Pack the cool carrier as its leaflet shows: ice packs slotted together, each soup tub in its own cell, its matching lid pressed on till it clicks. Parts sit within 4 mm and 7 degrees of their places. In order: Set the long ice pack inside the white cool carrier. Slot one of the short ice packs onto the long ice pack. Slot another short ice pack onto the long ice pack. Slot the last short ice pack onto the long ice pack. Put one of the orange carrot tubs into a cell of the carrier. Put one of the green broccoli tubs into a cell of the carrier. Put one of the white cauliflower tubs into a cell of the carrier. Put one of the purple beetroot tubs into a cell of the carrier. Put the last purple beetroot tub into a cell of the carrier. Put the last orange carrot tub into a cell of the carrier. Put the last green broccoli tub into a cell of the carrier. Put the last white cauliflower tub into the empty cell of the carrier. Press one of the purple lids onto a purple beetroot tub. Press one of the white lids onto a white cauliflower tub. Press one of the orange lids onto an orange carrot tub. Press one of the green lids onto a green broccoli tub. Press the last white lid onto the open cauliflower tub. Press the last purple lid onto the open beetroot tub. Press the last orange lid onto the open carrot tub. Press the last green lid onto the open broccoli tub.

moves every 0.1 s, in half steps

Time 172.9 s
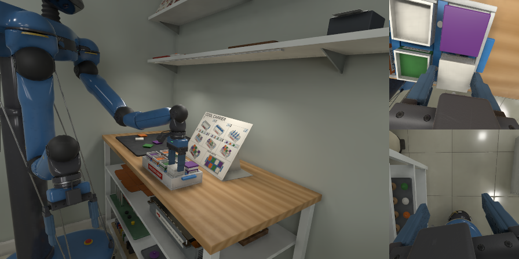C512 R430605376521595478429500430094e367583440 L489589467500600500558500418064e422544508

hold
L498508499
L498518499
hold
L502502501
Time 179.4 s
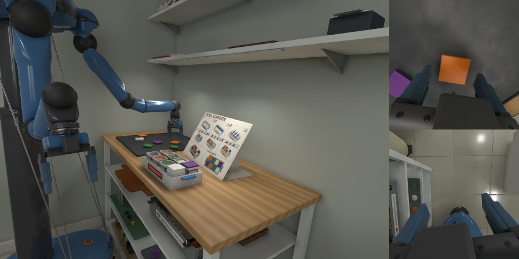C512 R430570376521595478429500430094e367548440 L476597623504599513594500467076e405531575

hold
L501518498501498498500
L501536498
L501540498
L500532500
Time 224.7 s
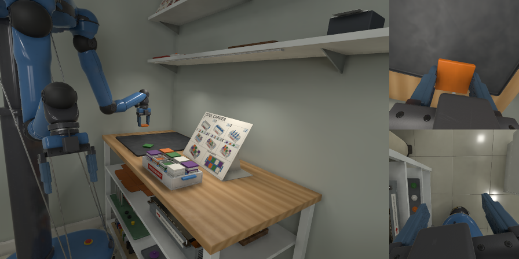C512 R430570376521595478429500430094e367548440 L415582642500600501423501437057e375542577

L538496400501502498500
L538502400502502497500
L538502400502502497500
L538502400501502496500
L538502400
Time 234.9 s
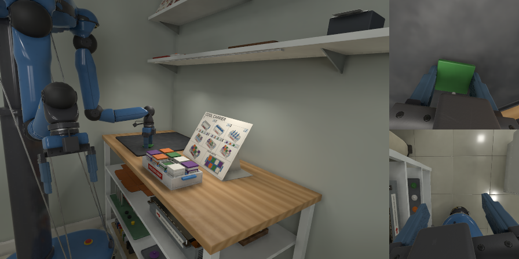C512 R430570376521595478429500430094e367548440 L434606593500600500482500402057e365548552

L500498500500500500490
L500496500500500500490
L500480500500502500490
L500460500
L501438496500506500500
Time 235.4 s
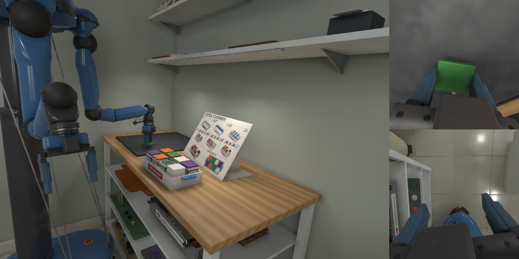C512 R430570376521595478429500430094e367548440 L434602593500600500481500402057e365548552

L505422489500512500500
L517422463501514498500
L529432435503516495500
L537454416502518494500
L540476404501518496500
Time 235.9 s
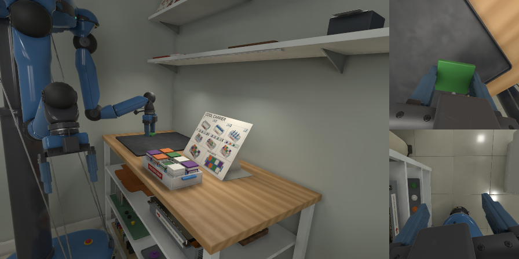C512 R430570376521595478429500430094e367548440 L440583580504600502468503405057e366548551

L542492398499518497500
L542500398498520499500
L543502399497520501500
L542502398497520501500
L542502398496520502500
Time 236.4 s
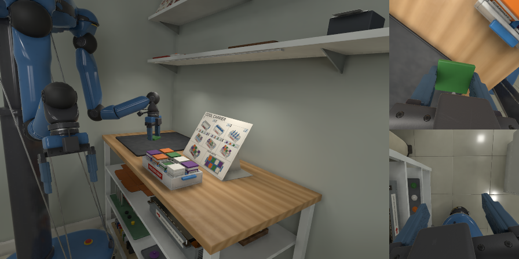C512 R430570376521595478429500430094e367548440 L451582552504600501451503413057e372547548

L542502398498520503500
L540502397499520504500
L540502397499520504500
L542502398498520503500
L542502398498520503500
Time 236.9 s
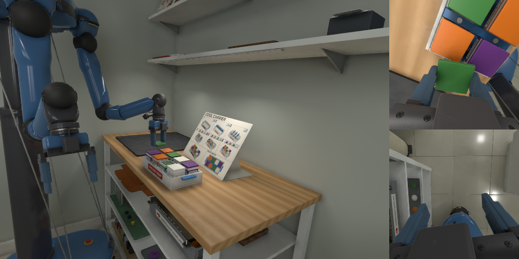C512 R430570376521595478429500430094e367548440 L460583527501600501437501422057e386544541

L542502398499518502500
L542500398500518500500
L542500398498518499500
L541502400498518499500
L537502409498516499500
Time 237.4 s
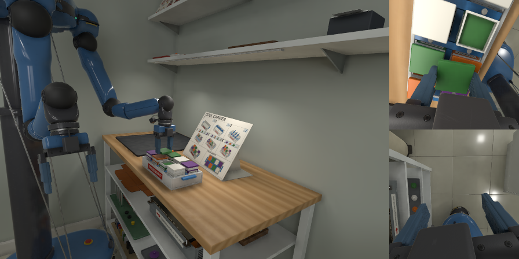C512 R430570376521595478429500430094e367548440 L472583499500600500424500434057e401536529

L532500420498512499500
L524500439498508499500
L516500458500506500500
L509500479
L503498495
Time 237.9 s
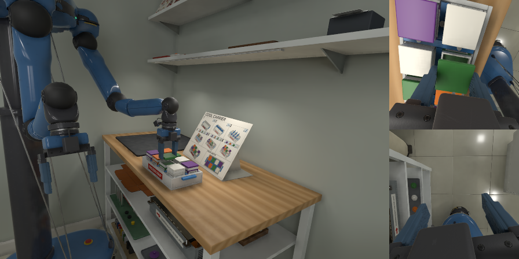C512 R430570376521595478429500430094e367548440 L479583481500600500419500442057e409528520

hold
hold
L500500500
hold
L500504500
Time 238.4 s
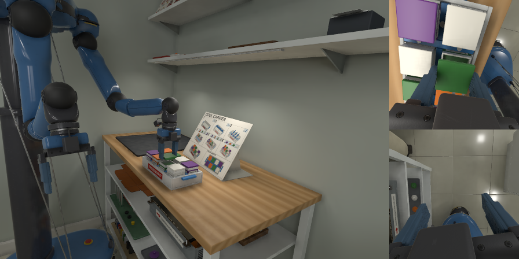C512 R430570376521595478429500430094e367548440 L479584481500600500419500442057e409528520

L500512500498502499500
L500520500
L500522500
L500522500
L500520500
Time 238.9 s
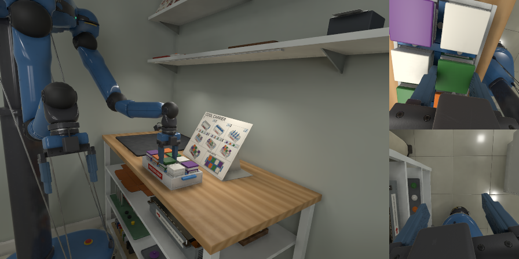C512 R430570376521595478429500430094e367548440 L479589481500600499418500442057e409528520

L500520500
L498520499
L497524501
L497526501
L499526502
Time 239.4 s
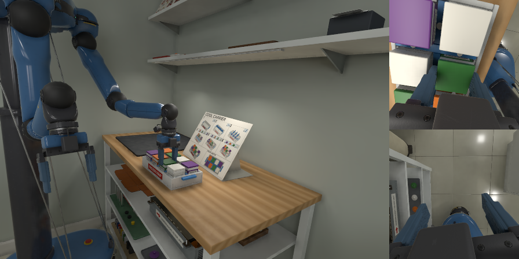C512 R429569376522595478429500430094e367548440 L479590481500600499418500442057e409528520

hold
L499520502
L499508502
L499502502
L500498500
hold
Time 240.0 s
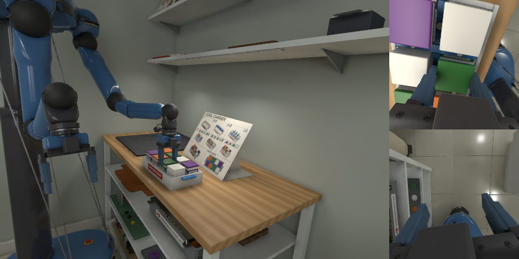C512 R430570376521595478429500430094e367549440 L479590481500600500418500442057e409529520

hold
L498498499500500500510
L500498500500500500507
L500498500
hold
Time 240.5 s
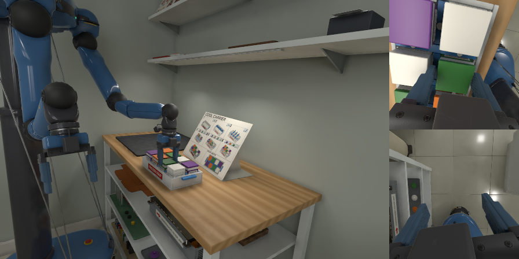C512 R430570376521595478429500430094e367548440 L479590481500600499418500442064e409528520

hold
hold
L499490502
L500476500
L499458502498500499500
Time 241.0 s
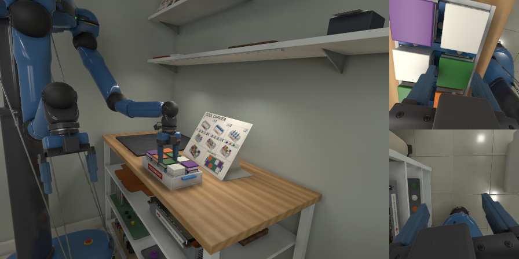C512 R430570376521595478429500430094e367548440 L479586481500600499418500442064e409528520

L498442503495500497500
L489436512492500494500
L478434529488500489500
L471444540484500487500
L467462545485500490500
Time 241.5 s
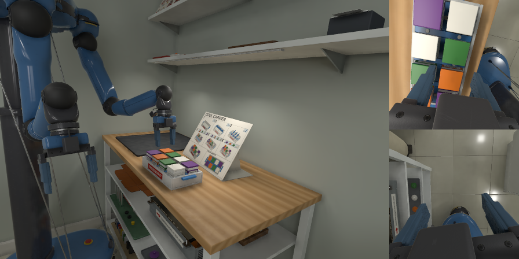C512 R430570376521595478429500430094e367548440 L474570488509599488418501442064e401535527

L471478543488500492500
L478486533492500494500
L484492521495500497500
hold
hold
